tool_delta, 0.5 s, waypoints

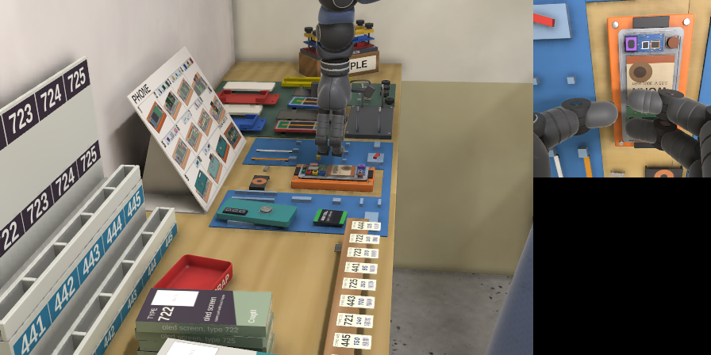R 126 599 1454, 0 100 3, -28 3 -96, 8, tips 0 -16 158, 15 14 160, -15 14 160. Camera 657, -1 41 91, 100 4 0

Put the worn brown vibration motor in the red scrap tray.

R572548514501501506501t500500500i500500500m500500500
